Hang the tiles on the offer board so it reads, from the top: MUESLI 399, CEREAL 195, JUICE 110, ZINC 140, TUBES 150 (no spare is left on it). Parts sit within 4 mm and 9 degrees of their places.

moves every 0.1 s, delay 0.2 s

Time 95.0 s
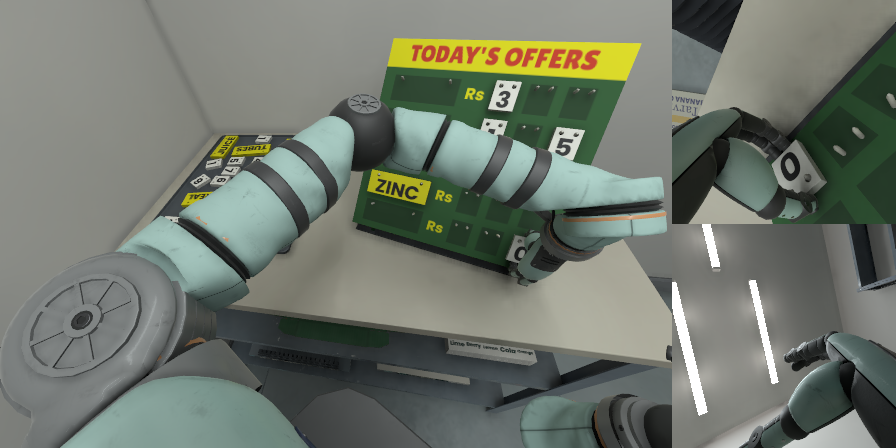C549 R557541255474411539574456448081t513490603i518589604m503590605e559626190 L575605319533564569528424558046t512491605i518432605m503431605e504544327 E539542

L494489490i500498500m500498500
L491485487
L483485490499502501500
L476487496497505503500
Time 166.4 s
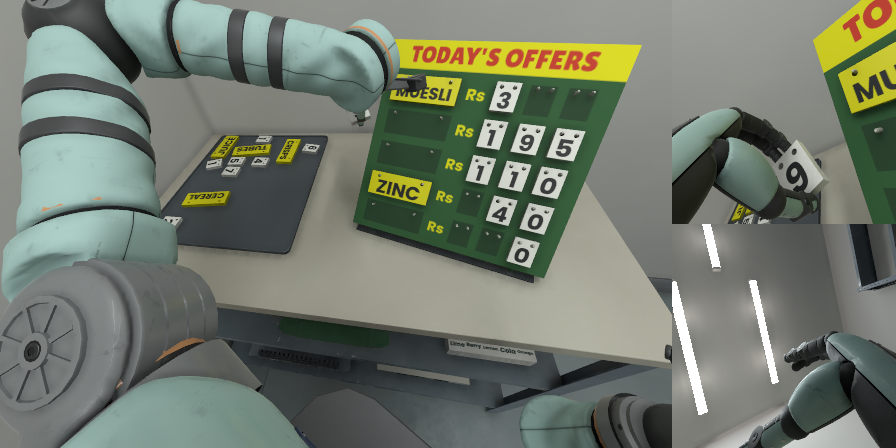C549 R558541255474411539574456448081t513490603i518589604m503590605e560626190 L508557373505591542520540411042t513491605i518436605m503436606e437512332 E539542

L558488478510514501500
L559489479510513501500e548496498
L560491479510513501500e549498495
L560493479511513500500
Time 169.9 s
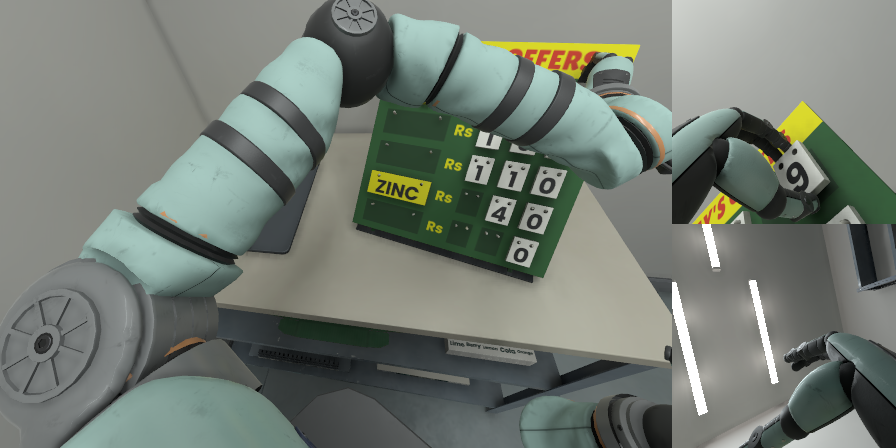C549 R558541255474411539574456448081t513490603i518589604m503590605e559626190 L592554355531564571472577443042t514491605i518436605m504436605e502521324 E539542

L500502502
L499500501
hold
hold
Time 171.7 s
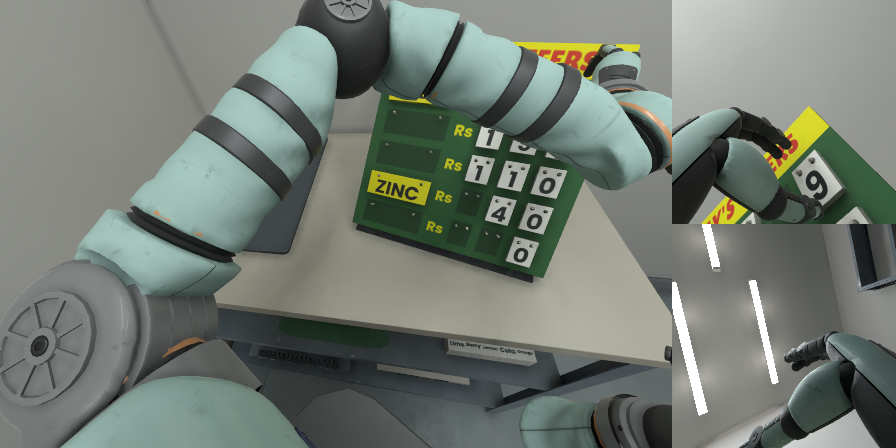C549 R558541255474411539574456448081t513490603i518589604m503590605e559626190 L590551352531564570472577443053t514495605i518429605m504429605e500518323 E539542

L458489507493499502500t500499500
L449490510491499503500e452484514
L444492512491499503500e446485512
L449494512491498503500
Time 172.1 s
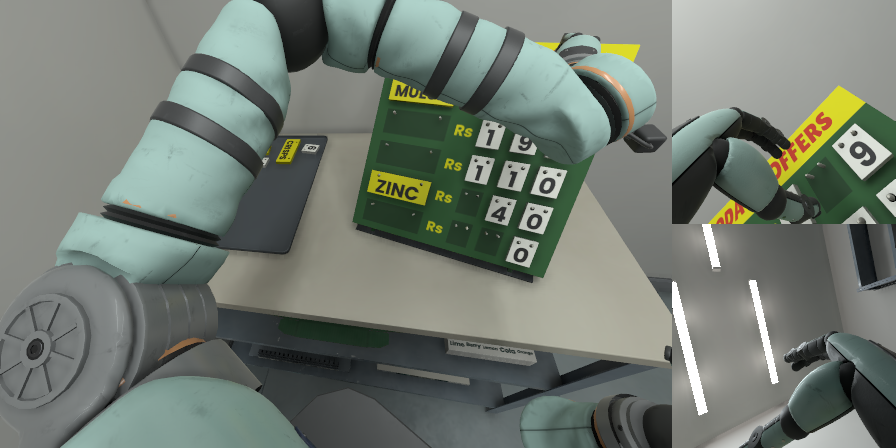C549 R558541255474412539574456448081t513490603i518589604m503590605e559626190 L574546353529571564470570436053t513494605i518428605m504429605e487512328 E539542

L457496511492498503500
L466498509494498502500
L475498506495498501500
L487499503497499501500
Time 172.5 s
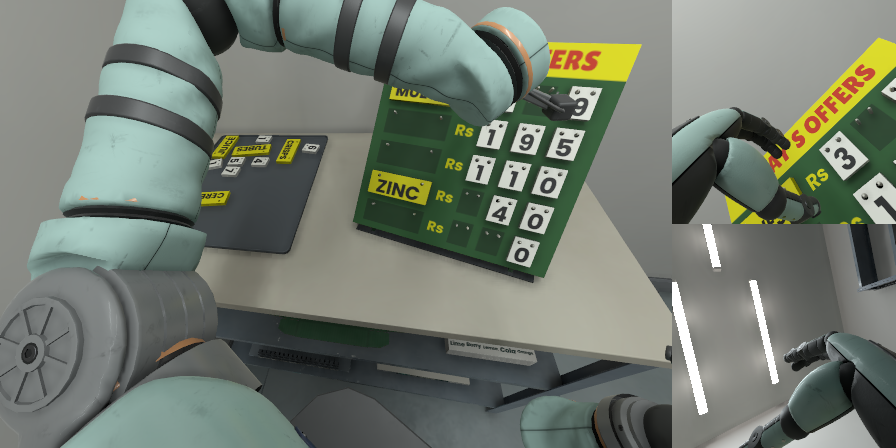C549 R558541255474412539573456448081t513490603i518589604m503590605e560626190 L554545358525579555468561427052t513494605i517428605m504429605e465508333 E539542

hold
L500498499
hold
hold
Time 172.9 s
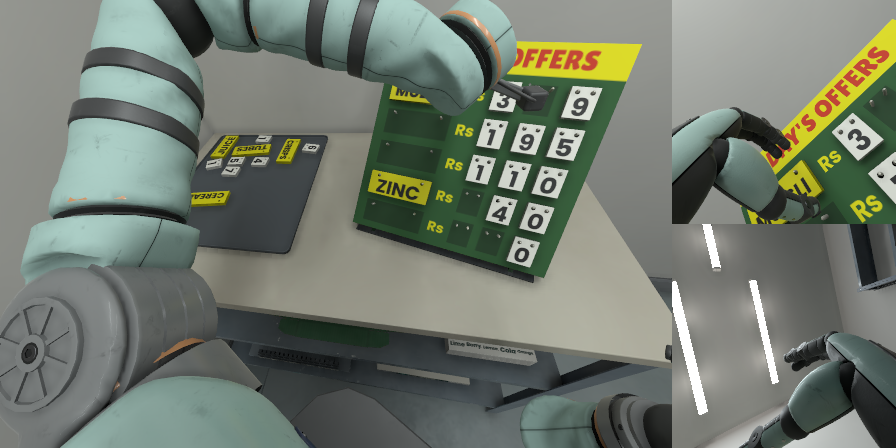C549 R558541255474412539573456448081t513490603i518589604m503590605e560626190 L549545359524581553469558425052t513494605i517428605m504429605e458508333 E539542

hold
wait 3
B498503498
B492510491
B484520482
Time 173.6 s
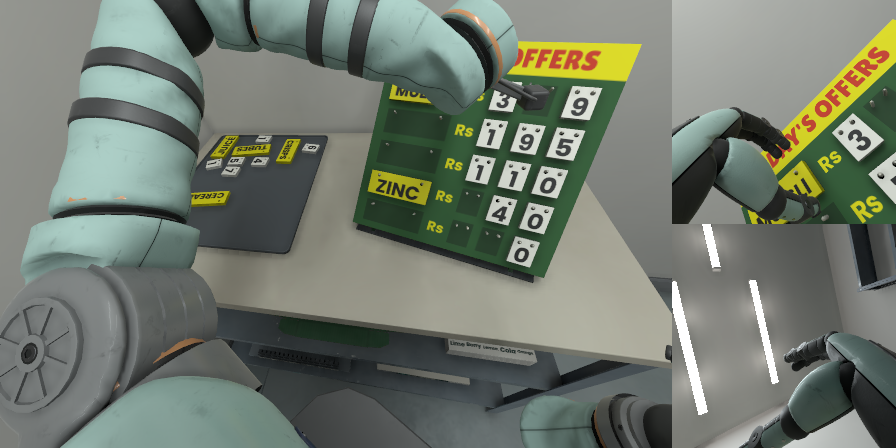C549 R558541255474411539574456448081t513490603i518589604m503590605e560626190 L549545359524581553469558425052t513494605i517428605m504429605e458508333 E539542

L494497498 B477530473
B471539467
B467545462
B465548459
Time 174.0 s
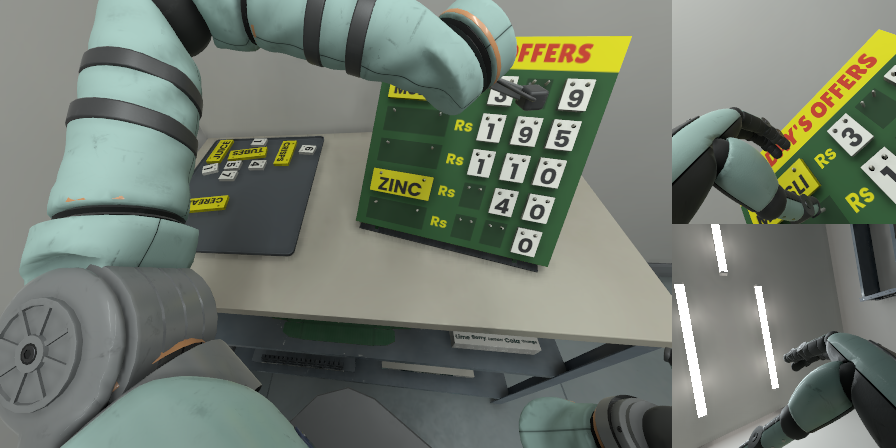C549 R557541254474411539574456448081t513490603i518589604m503590605e558626190 L548545359524581553469558425052t513494605i517428605m504429605e456508333 E539542

B465548459
B466545461
B470540465
B475533471
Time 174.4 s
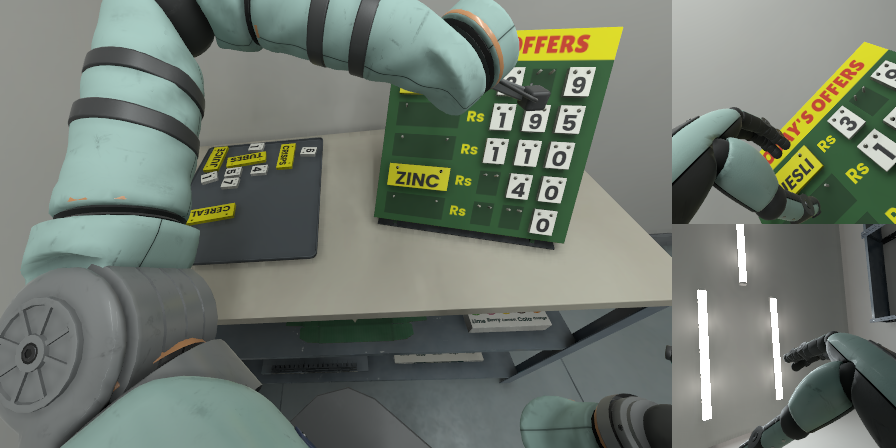C549 R558541255474412539573456448081t513490603i518589604m503590605e564626191 L549545359524581553469558425052t513494605i517428605m504429605e461508333 E539542

B482524479
B490514488
hold
hold
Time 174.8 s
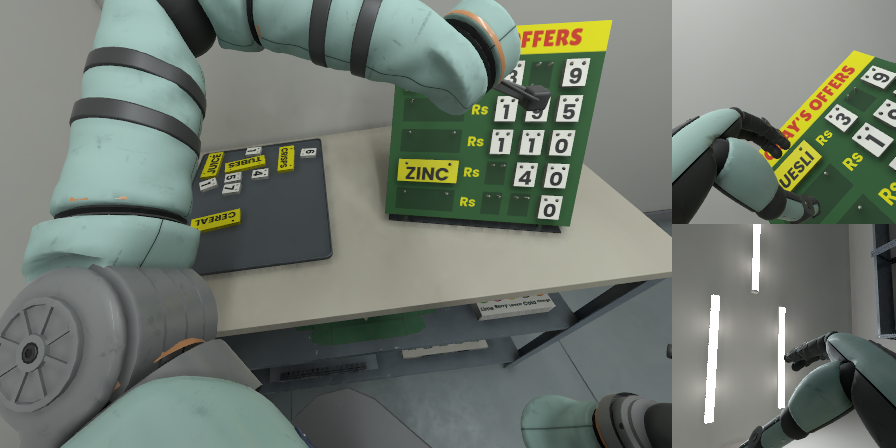C549 R558541255474412539573456448081t513490603i518589604m503590605e563626190 L549545359524581553469558425052t513494605i517428605m504429605e461508333 E539542

hold
hold
hold
hold
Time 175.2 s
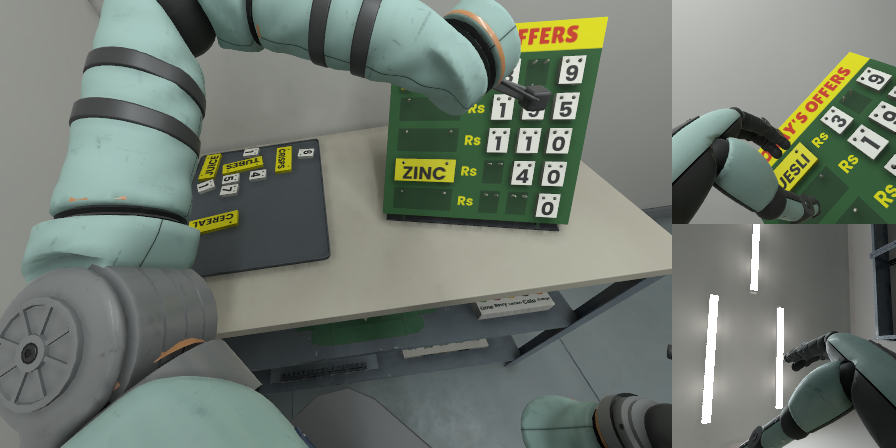C549 R558541255475411539574456448081t513490603i518589604m503590605e559626190 L549545359524582553468558425052t513494605i517428605m504429605e458508333 E539542

hold
hold
hold
hold
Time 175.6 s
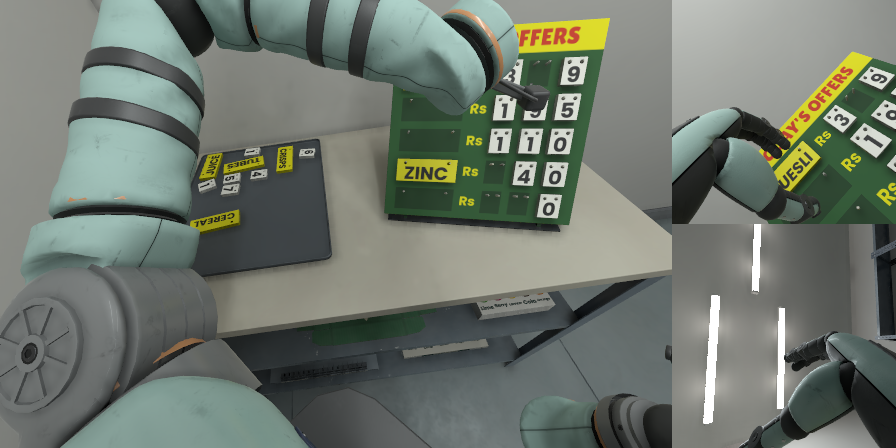C549 R558541255474412539573456448081t513490603i518589604m503590605e560626190 L549545359524581553469558425052t513494605i517428605m504429605e459508333 E539542

L492500503499499500500
L485502508497499501500
L477505513495498502500
L470508517494497503500
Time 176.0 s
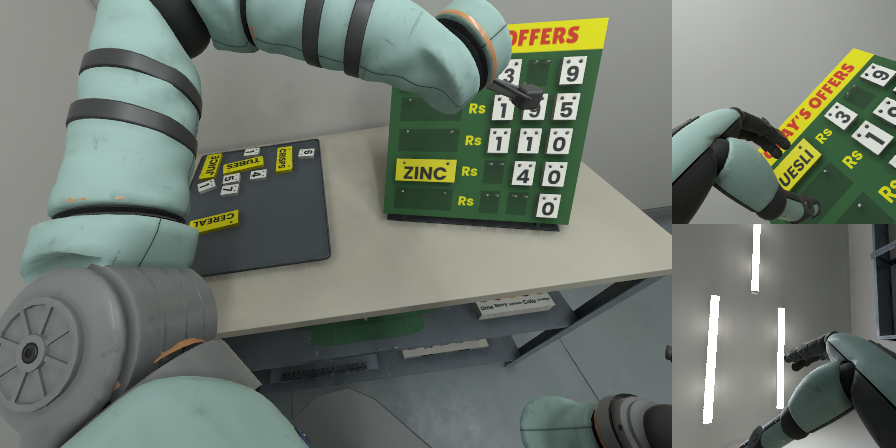C549 R558541255474411539574456448081t513490603i518589604m503590605e559626190 L546546361523582552469557424052t513494605i517428605m504429605e457508333 E539542

L463510522493496503500
L457512526491495503500
L453515529490494504500e464508495
L452518531490494504500
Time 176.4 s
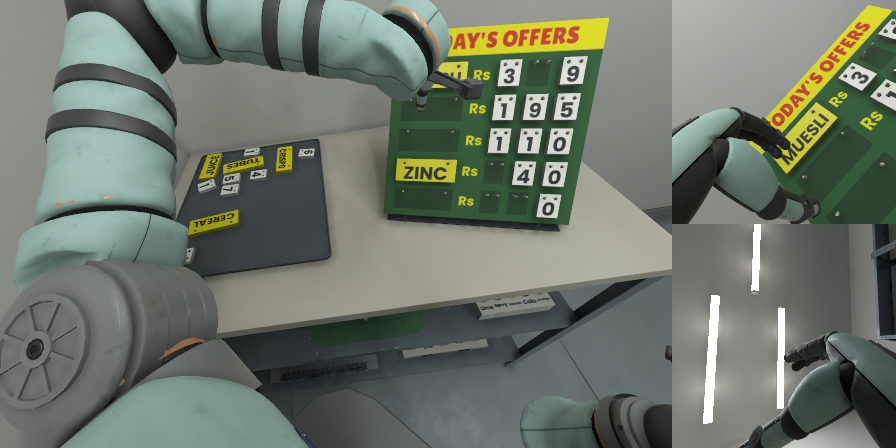C549 R558541255474412539573456448081t513490603i518589604m503590605e560626190 L532550369517588544471547417052t513494605i517428605m504429605e445512334 E539542

L453520533490494503500
L456523534489494503500
L459526536490494503500
L462528537490495503500
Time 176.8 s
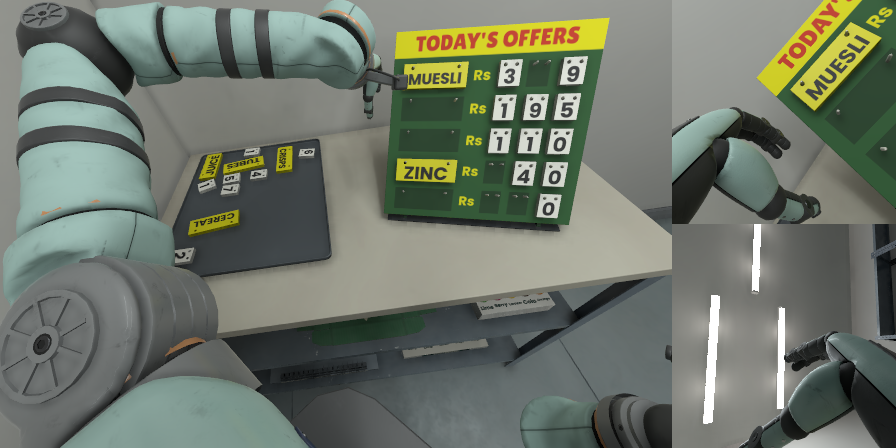C549 R558541255474412539573456448081t513490603i518589604m503590605e560626190 L508561385509596528477529407052t513494605i517428605m504429605e427518331 E539542

L464530538490495503500
L466532537492495502500e504508505
L466534537493496502500
L467534536493496502500
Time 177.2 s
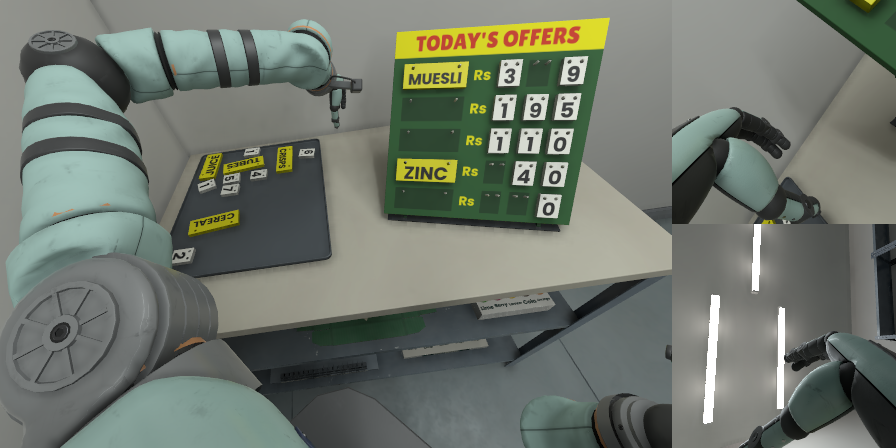C549 R558541255474412539573456448081t513490603i518589604m503590605e560626190 L494574400504599515483515403052t513494605i517428605m504429605e425522331 E539542

L468536535494496501500
L469537534495496501500
L472536530496496501500
L476533525498496501500
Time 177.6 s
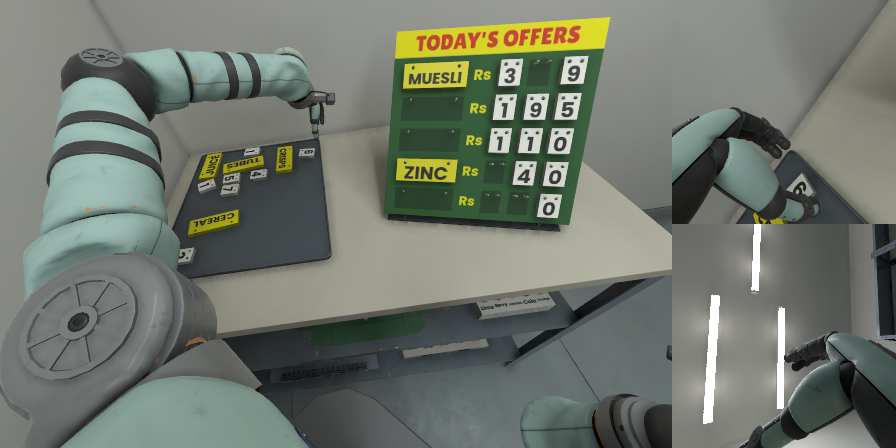C549 R558541255474412539573456448081t513490603i518589604m503590605e560626190 L478591416501600504489504401052t513494605i517428605m504429605e429527334 E539542

L481529519499497501500
L487524513500498500500
L492517507500498500500
L496510503
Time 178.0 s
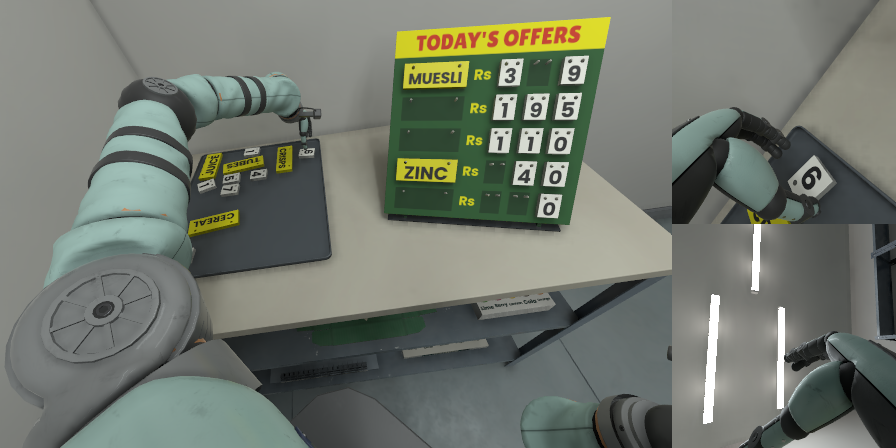C549 R558541255474412539573456448081t513490603i518589604m503590605e560626189 L467607427501600500494500400052t513494605i517428605m504429605e436539339 E539542

L499504500
L500500499
hold
hold
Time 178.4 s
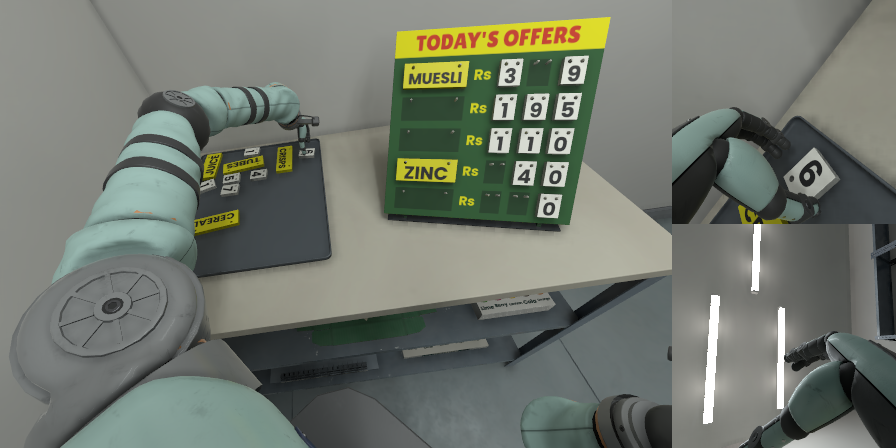C549 R558541255474412539573456448081t513490603i518589604m503590605e560626189 L466610429500600500495500400052t513494605i517428605m504429605e438542340 E539542

L500498498
hold
hold
L501497497
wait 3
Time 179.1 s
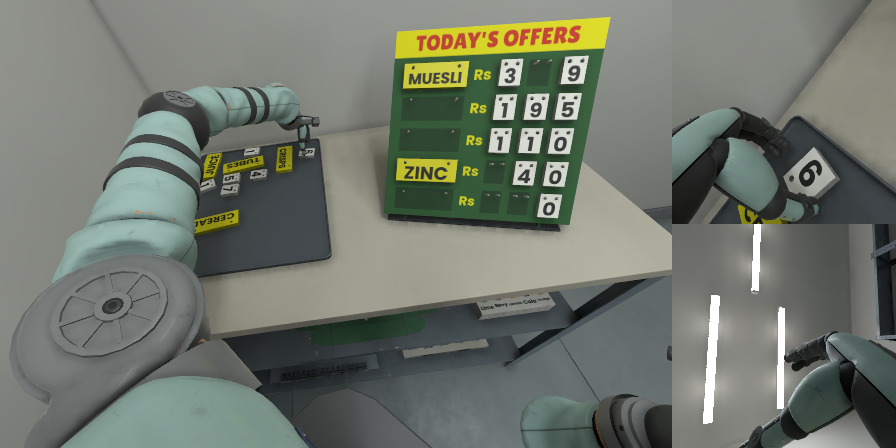C549 R558541255474412539573456448081t513490603i518589604m503590605e560626190 L466610429500600500495500400052t513494605i517428605m504429605e438542340 E539542

L500502498t500499500
L499506498501500501500t500494500i500504500m500502500
L499507498t500498500i500502500
L500506498t500495500i500503500
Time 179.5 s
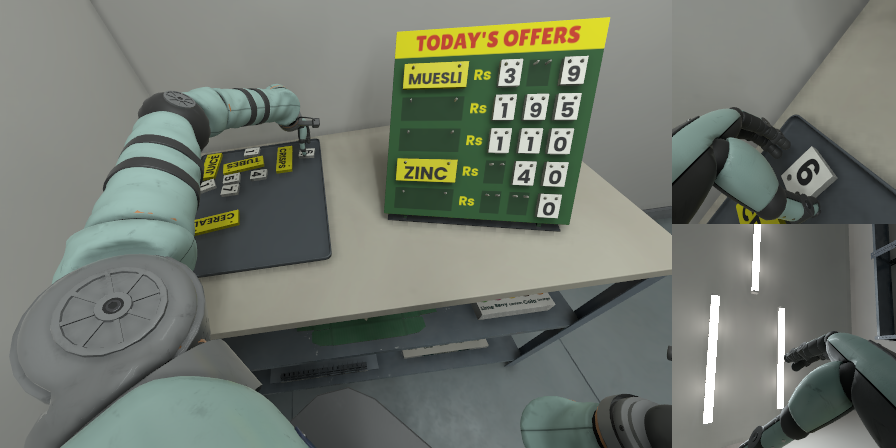C549 R558541255474412539573456448081t513490603i518589604m503590605e560626190 L466612429500600500495500400051t513492605i517429605m504429605e438543340 E539542

L500505498t499500500i500501500
L501503498t500501500
L501501498t500501500
hold
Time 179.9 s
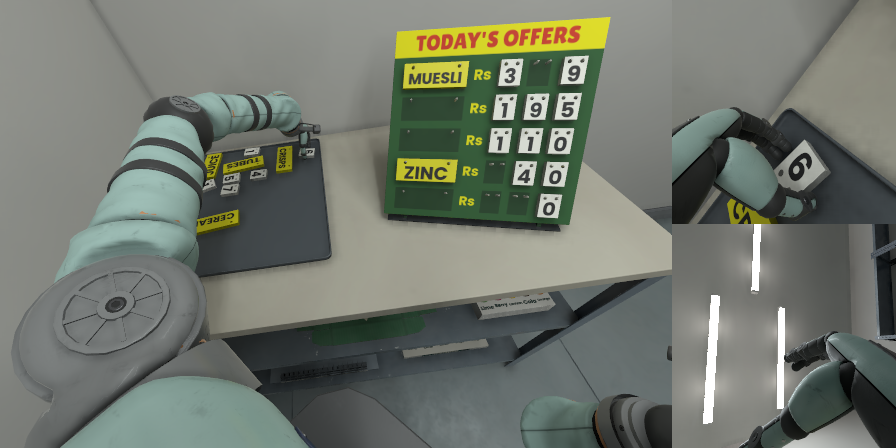C549 R558541255474412539573456448081t513490603i518589604m503590605e560626190 L466615428500600501495500400046t513489605i517431605m504431605e438544340 E539542

L500498498
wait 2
L500498498t500495500i500505500m500505500
L500499498e504500501
Li500505500m500505500e504500501
Lt500495500i500505500m500505500
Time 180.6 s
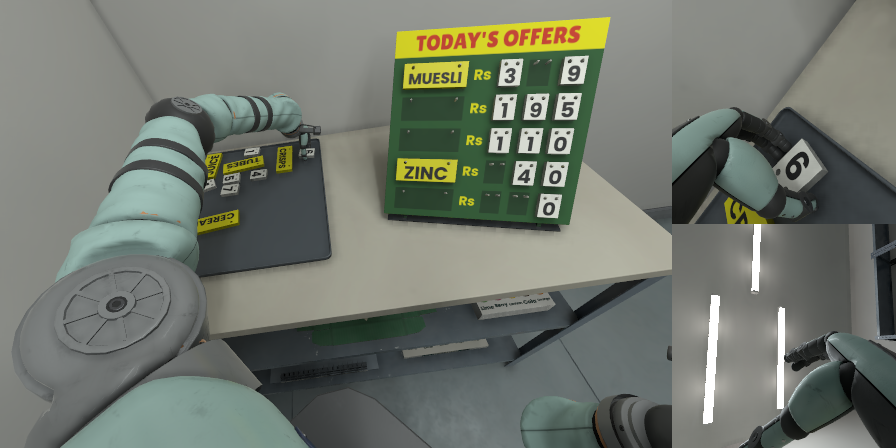C549 R558541255474412539573456448081t513490603i518589604m503590605e560626190 L466615428500600501495500400045t513490605i517432605m504431605e439544341 E539542

L500496499t500496500i500505500m500505500
L500493499t500496500i500505500m500505500
L500489499i500502499m500501499
L501485498500501500500t501489498i500506499m500502499
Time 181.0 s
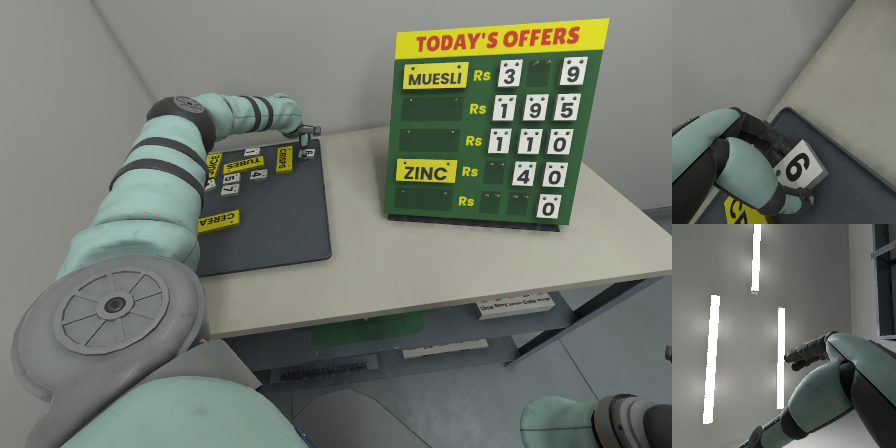C549 R558541255474412539573456448081t513490603i518589604m503590605e560626190 L466615429500600500495500400036t513486605i517438606m504437605e439544341 E539542

L505479498501503501500t501481496i500510497m500504498
L510472499502505501500t502480495i500512497m500506498
L515464500503507502500t501480495i500514497m500508498
L519457499504509503500
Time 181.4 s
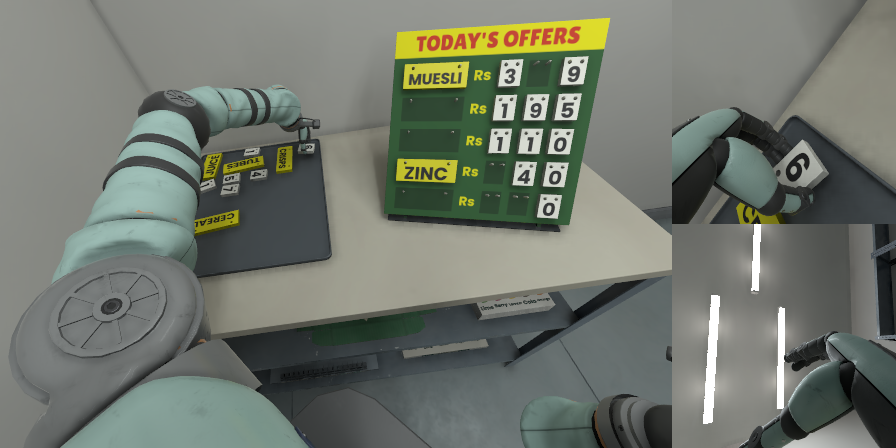C549 R558541255474412539573456448081t513490603i518589604m503590605e560626190 L467610429499600501493501400034t513485605i518439605m504438605e438541340 E539542

L524449498505512504500e503479497
L527443497506514504500
L529441496507514504500
L529441494507514504500
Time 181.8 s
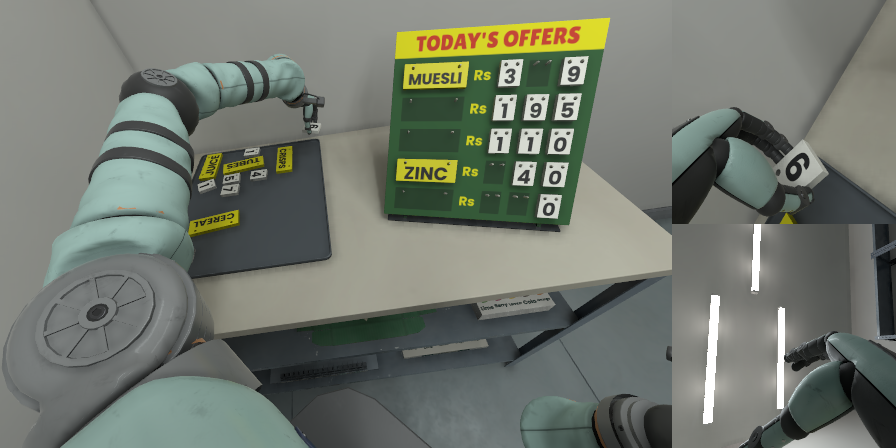C549 R558541255474412539573456448081t513490603i518589604m503590605e560626190 L476588429495599509476507403033t512484604i518439605m504438605e438531339 E539542

L530442492508515504500
L530443491508515505500
L531444489508514505500e512482496
L532445486508515504500
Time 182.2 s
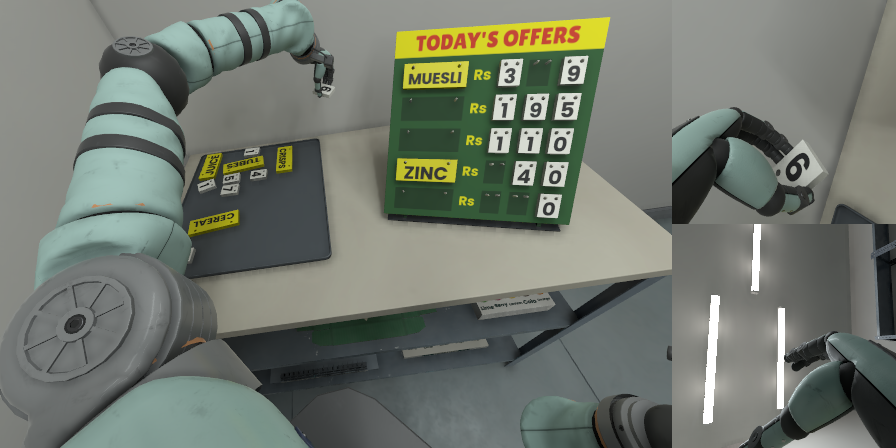C549 R558541255474412539573456448081t513490603i518589604m503590605e560626190 L489563428491597522454516412033t512484604i518439605m504439605e440524337 E539542

L533446484508515504500
L535448482509516505500
L540453479509516505500
L544459477509516505500
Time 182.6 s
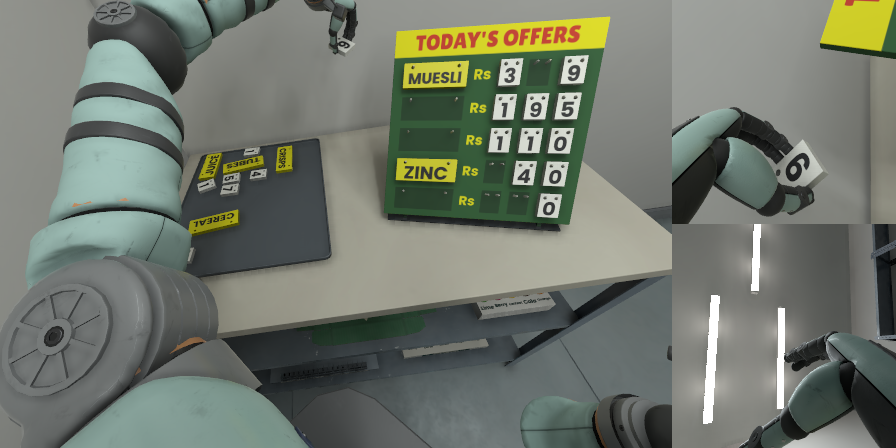C549 R558541255474412539574456448081t513490603i518589604m503590605e560626190 L502542423491594534437521425033t512484604i518439605m504439605e444518336 E539542

L549469475508517505500e526488497
L554480473508517506500
L556491472508517506500
L557500471508517506500
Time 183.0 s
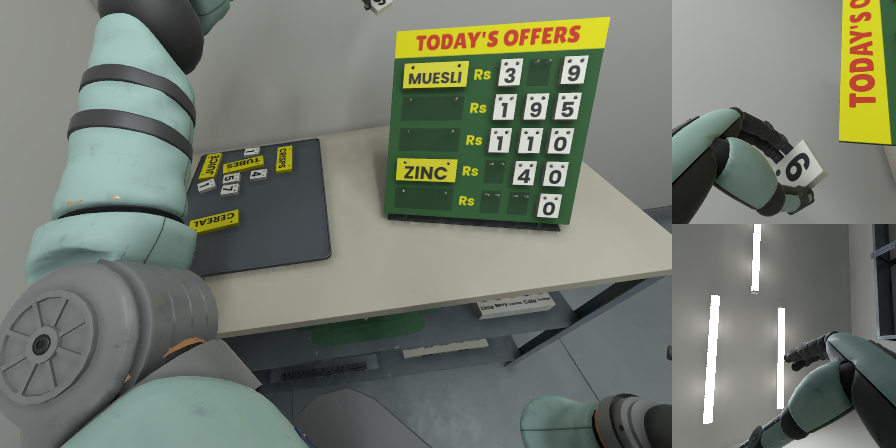C549 R558541255474412539574456448081t513490603i518589604m503590605e560626190 L525523413494587549416523450033t512484604i518439605m504439605e456511334 E539542

L556507471507516507500t503480495
L555512471507516507500e533503497
L554516471508515506500
L553519470508515506500
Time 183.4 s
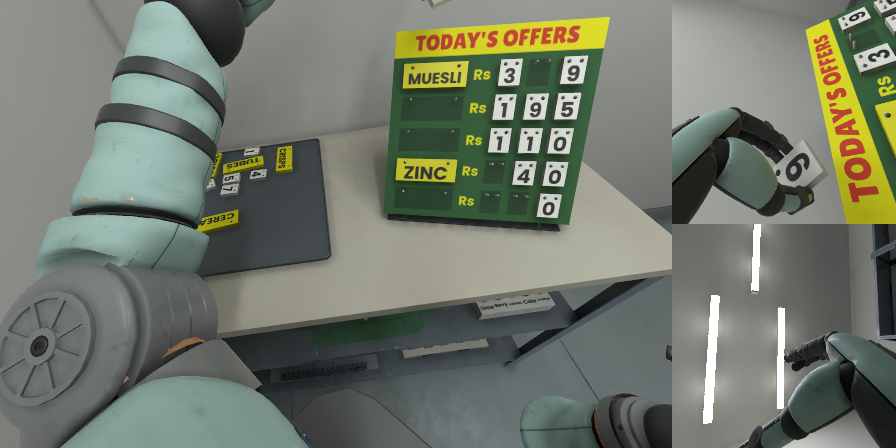C549 R558541255474412539574456448081t513490603i518589604m503590605e560626190 L547524403498581559406518472033t513484604i518439605m504439605e466512334 E539542

L551524471508515506500
L549527474508514506500
L544529478508512505500
L537528482507510504500e530516492
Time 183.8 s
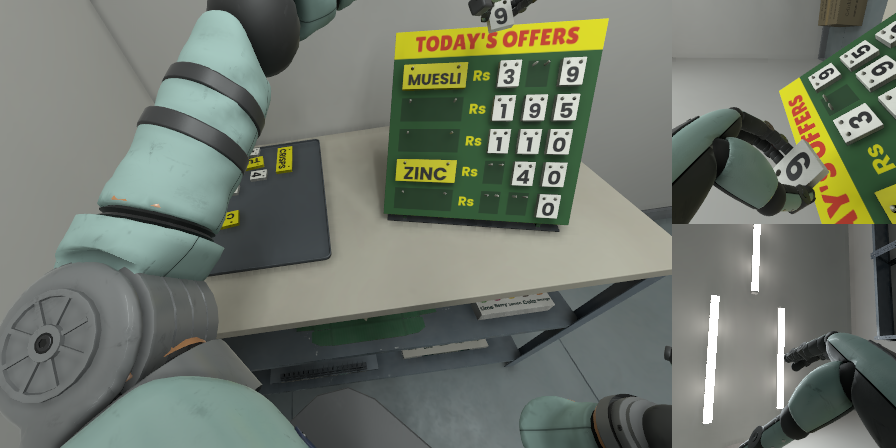C549 R558541255474411539574456448081t513490603i518589604m503590605e559626190 L574535390506572569400509499032t514484604i518439605m504439605e484517332 E539542

L528526488506508503500e527515493
L521522493505506502500
L513517496503504501500
L507510498502502501500t500480495
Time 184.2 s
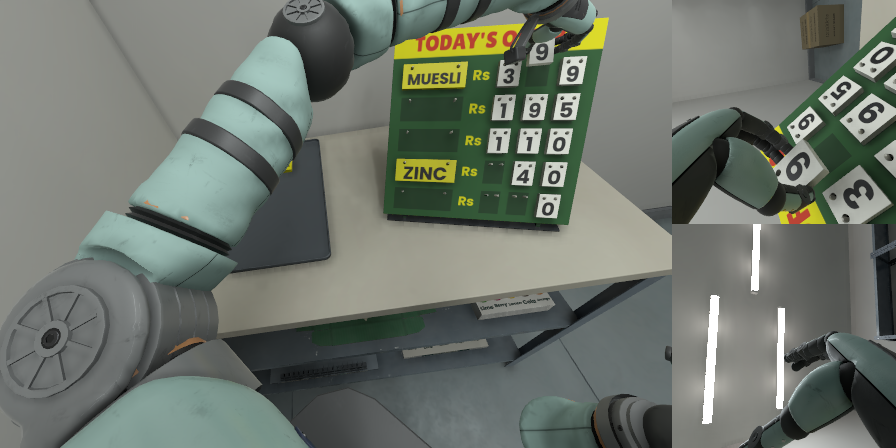C549 R557541255474411539574456448081t513490603i518589604m503590605e559626190 L590547384512566574401502514032t514484604i518439605m504439605e495524329 E539542

L502505499
hold
hold
hold
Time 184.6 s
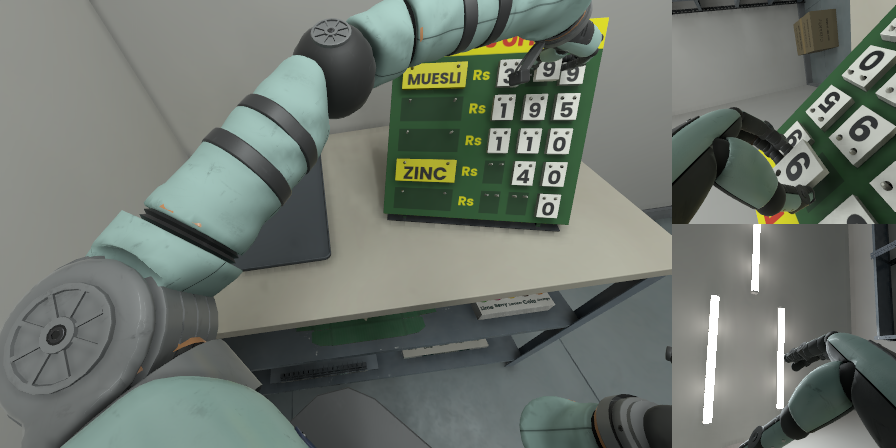C549 R557541255474411539574456448081t513490603i518589604m503590605e559626190 L593552384513564576401500517032t513484604i518439605m504439605e497526328 E539542

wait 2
L498498499
L497498499
L498498499
hold
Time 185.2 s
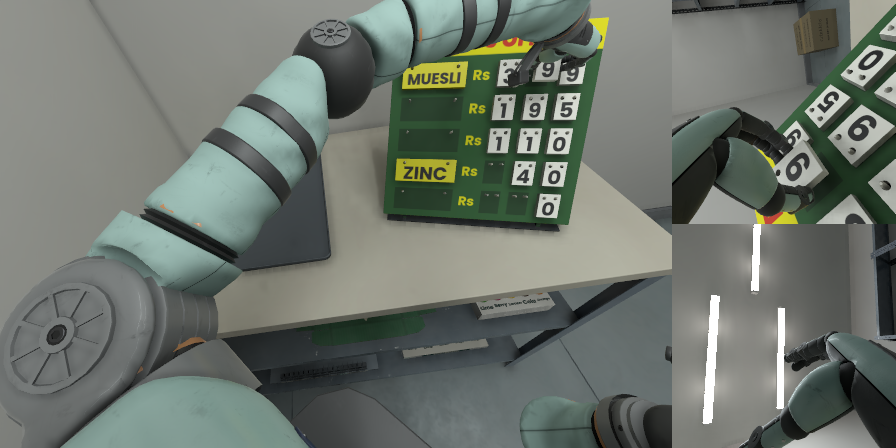C549 R557541255474411539574456448081t513490603i518589604m503590605e559626190 L593552384513564576401500517032t513484604i518439605m504439605e497526328 E539542

hold
L499499499
L499500500500500499500
L500500502500500498500
L500501503
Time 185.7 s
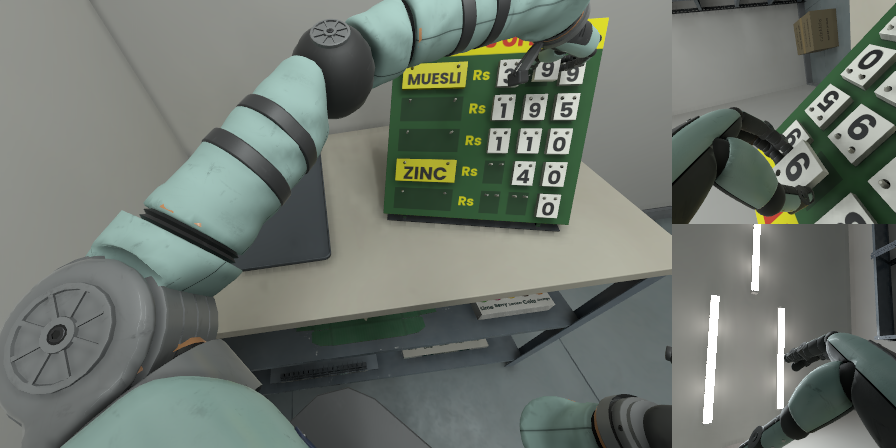C549 R557541255474411539574456448081t513490603i518589604m503590605e559626190 L593552384513564575401500517032t513484604i518439605m504439605e497526328 E539542

L500502502
L499502502
L499502503
L499502503
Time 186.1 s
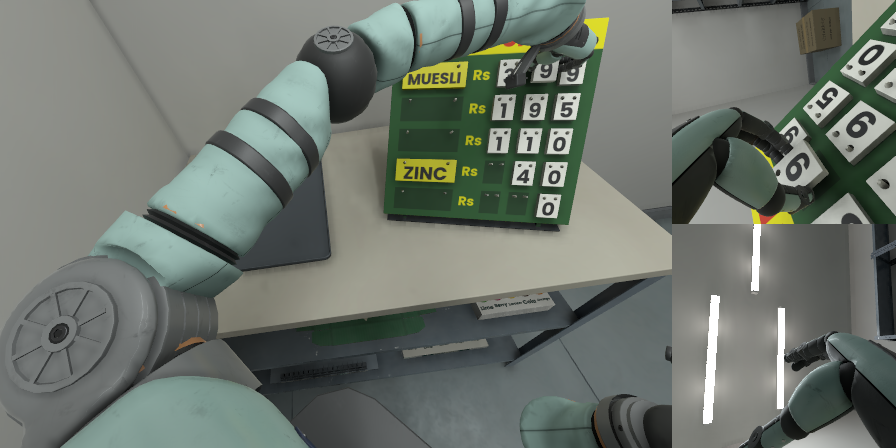C549 R557541255474412539574456448081t513490603i518589604m503590605e559626190 L594553385514564575401502517032t513484604i518439605m504439605e498528328 E539542

L499502503
L499502502
L499502502
L499501502
